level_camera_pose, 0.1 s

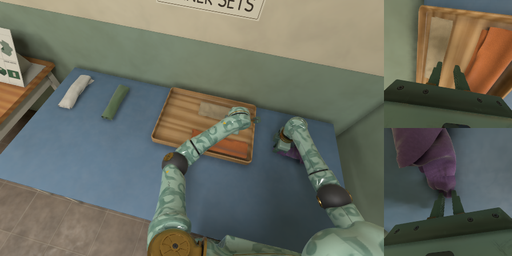R 470 860 431, 2 100 2, -34 3 -94, 18. L 231 756 511, 12 86 50, -19 52 -84, 29. Base. Camera 874, 4 85 53, 100 -5 0
R618715358502600502466503406018 L558689378512586550481552416029 B500500500

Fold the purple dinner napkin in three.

R618716358502600502466503406014
